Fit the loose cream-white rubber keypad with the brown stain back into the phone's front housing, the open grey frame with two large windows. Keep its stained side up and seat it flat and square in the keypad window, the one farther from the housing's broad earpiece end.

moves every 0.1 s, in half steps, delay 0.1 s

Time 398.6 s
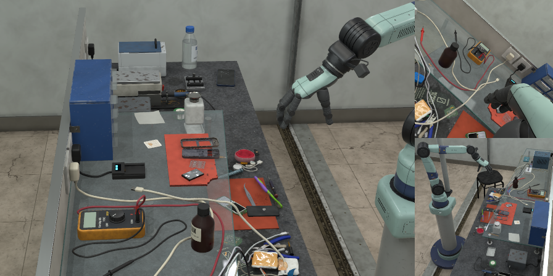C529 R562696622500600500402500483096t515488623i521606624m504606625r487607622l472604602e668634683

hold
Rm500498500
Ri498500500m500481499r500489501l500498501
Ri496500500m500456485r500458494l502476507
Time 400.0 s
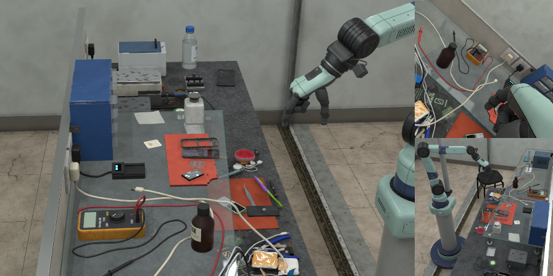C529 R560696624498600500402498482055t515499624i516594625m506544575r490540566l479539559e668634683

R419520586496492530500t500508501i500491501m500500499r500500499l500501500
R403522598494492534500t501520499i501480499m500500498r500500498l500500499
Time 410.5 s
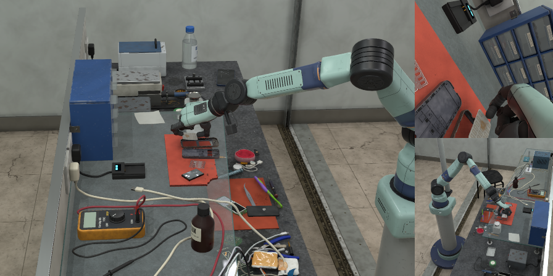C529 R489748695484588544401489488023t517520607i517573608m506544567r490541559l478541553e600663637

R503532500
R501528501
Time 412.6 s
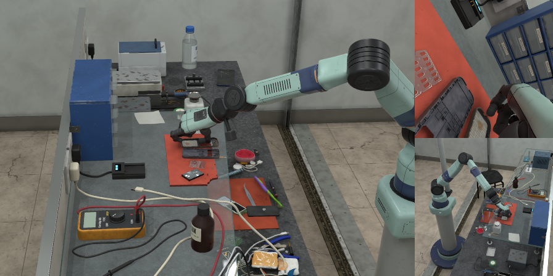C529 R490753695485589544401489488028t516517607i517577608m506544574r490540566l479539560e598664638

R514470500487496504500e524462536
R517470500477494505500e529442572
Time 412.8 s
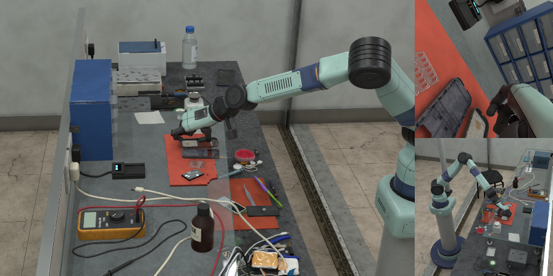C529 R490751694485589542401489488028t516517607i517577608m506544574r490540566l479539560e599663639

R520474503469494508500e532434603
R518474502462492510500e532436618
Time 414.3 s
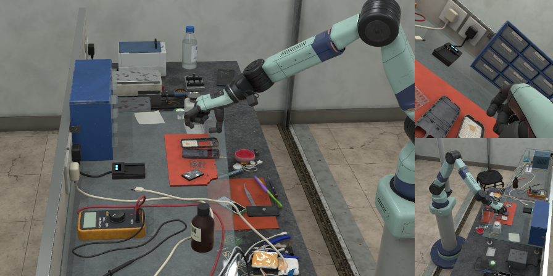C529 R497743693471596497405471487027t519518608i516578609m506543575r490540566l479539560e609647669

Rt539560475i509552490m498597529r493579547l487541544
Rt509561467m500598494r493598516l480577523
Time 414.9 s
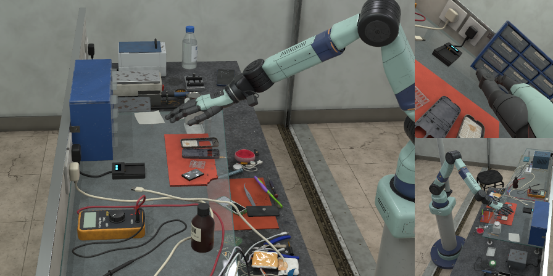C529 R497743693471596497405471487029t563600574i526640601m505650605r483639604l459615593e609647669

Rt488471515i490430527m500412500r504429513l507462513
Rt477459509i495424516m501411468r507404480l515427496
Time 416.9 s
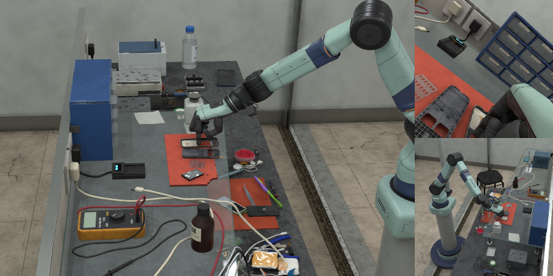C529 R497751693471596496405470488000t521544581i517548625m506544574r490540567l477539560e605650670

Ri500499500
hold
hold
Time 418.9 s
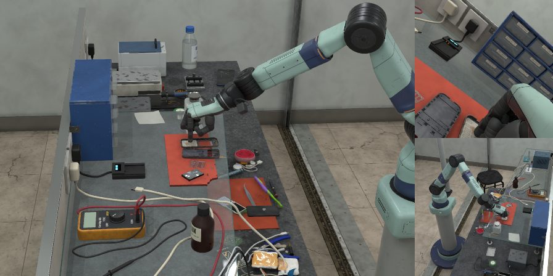C529 R491748694471596496405470488000t521544580i518548625m506544574r490540567l477539560e602652670

R542416495510502501500
R548428495510502501500
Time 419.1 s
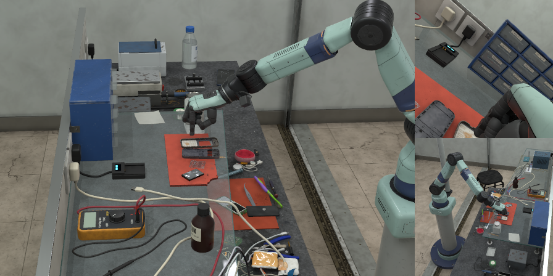C529 R493741694470595498405470487000t521544580i518548625m506544574r490540567l477539560e607649669

R545444495
R540460495507500501500
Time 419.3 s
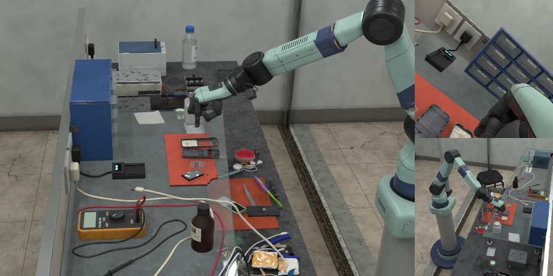C529 R497735693470595501406470487000t521544580i518548625m506544574r490540567l477539560e613645668

R525478497
hold
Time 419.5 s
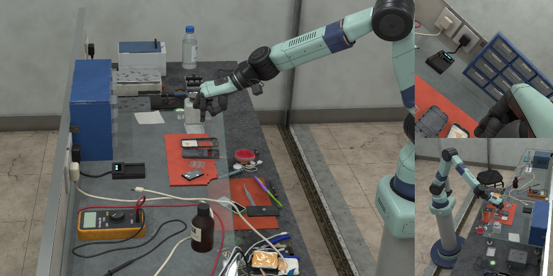C529 R500731693469595502406470487000t521544580i518548625m506544574r490540567l477539560e618642668

hold
R500500500
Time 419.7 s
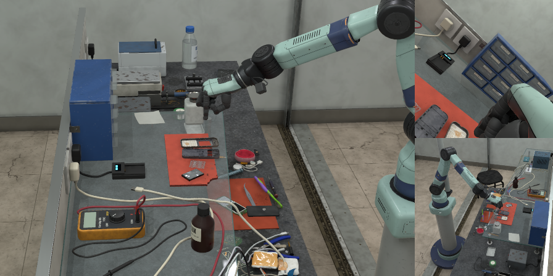C529 R502730693469595503406470486000t521544580i518548625m506544574r490540567l477539560e620641668

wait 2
Rt500500502i499503501
Rt499498518i498517504
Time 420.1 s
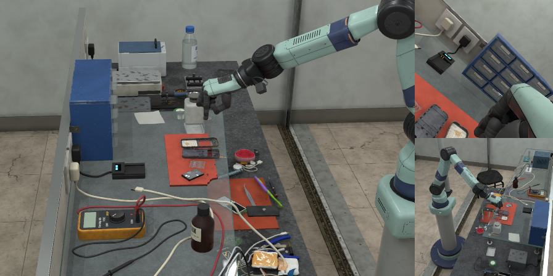C529 R502730693469595503406470486000t521544580i518548625m506544574r490540567l477539560e620641668

Rt496481538i497537503l501500500
Rt495458540i498545500
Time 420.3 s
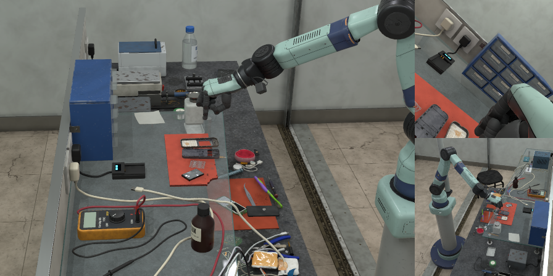C529 R502730693469595503406470486000t521544585i517553626m506544574r490540567l477539560e620641668

Rt495448525i499542496l501500500
hold
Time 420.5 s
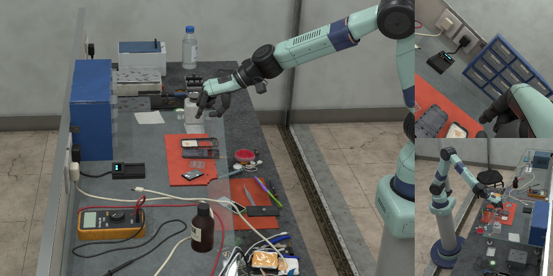C529 R502730693469595503406470486018t518528617i515578629m506544574r490540567l478539560e620641668

hold
Rt500493498
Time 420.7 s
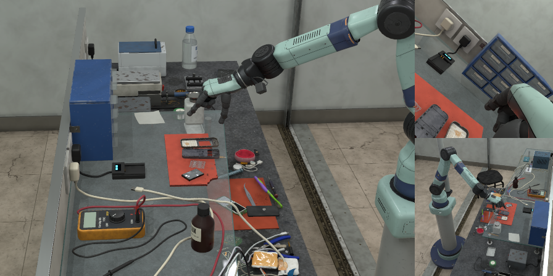C529 R502730693469595503406470486062t515495625i515600626m506544574r490540567l478539560e620641668

hold
hold
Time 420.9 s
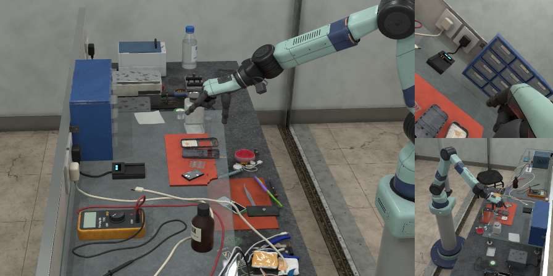C529 R502730693469595503406470486068t515490624i515603624m506544574r490540567l478539560e620641668

hold
hold
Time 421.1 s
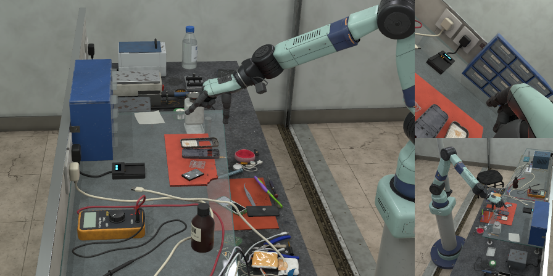C529 R502730693469595503406470486070t515488623i515604624m506544574r490540567l478539560e620641668

hold
hold
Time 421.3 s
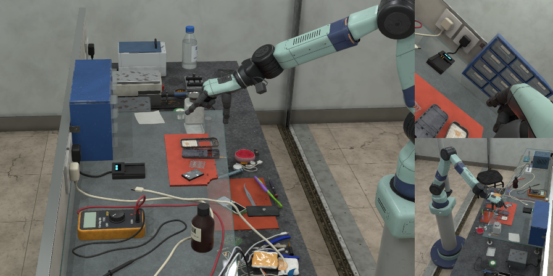C529 R502730693469595503406470486071t515488623i515604624m506544574r490540567l478539560e620641668

hold
hold
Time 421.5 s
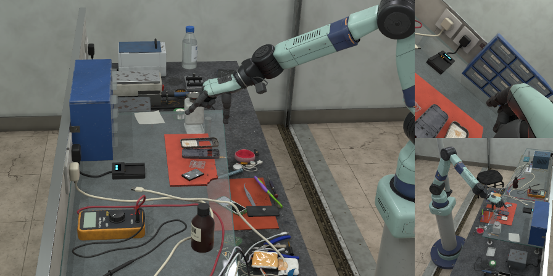C529 R502730693469595503406470486071t515488623i515604624m506544574r490540567l478539560e620641668

hold
hold
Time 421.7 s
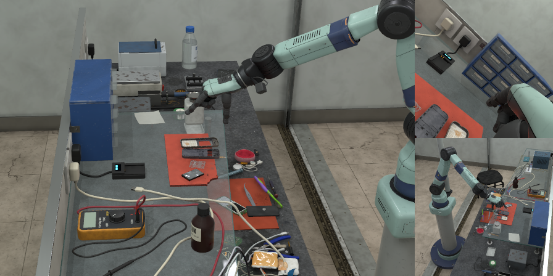C529 R502730693469595503406470486071t515488623i515604624m506544574r490540567l478539560e620641668

hold
hold
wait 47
done
